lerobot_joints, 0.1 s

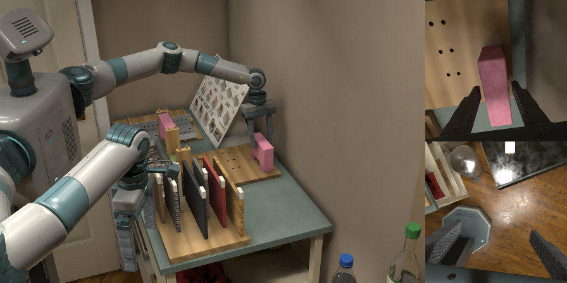R joints 109 59 -88 130 -71 98 -108, 439 -282 380, 0 0 -100, 0 -100 0, 128. L joints 77 68 -93 64 -77 69 -68, 606 636 109, 11 -18 -98, 86 50 0, 58. Torso joints 836. Base. Camera 785 -1100 1146, -18 84 -51, 98 19 -4
{"right_j1.pos": 109.2, "right_j2.pos": 59.0, "right_j3.pos": -88.1, "right_j4.pos": 129.9, "right_j5.pos": -70.5, "right_j6.pos": 97.5, "right_j7.pos": -107.7, "right_grip.pos": 100, "left_j1.pos": 76.6, "left_j2.pos": 68.3, "left_j3.pos": -92.8, "left_j4.pos": 64.4, "left_j5.pos": -76.5, "left_j6.pos": 68.7, "left_j7.pos": -67.5, "left_grip.pos": 45, "t1.pos": 836.4, "forward.pos": 0.0, "left.pos": 0.0, "turn_left.pos": 0.0}

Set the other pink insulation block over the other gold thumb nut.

{"right_j1.pos": 109.2, "right_j2.pos": 59.0, "right_j3.pos": -88.1, "right_j4.pos": 129.8, "right_j5.pos": -70.6, "right_j6.pos": 97.5, "right_j7.pos": -107.7, "right_grip.pos": 100, "left_j1.pos": 76.5, "left_j2.pos": 68.1, "left_j3.pos": -92.8, "left_j4.pos": 64.1, "left_j5.pos": -76.4, "left_j6.pos": 68.8, "left_j7.pos": -67.7, "left_grip.pos": 28, "t1.pos": 836.3, "forward.pos": -0.1, "left.pos": 0.1, "turn_left.pos": 0.0}
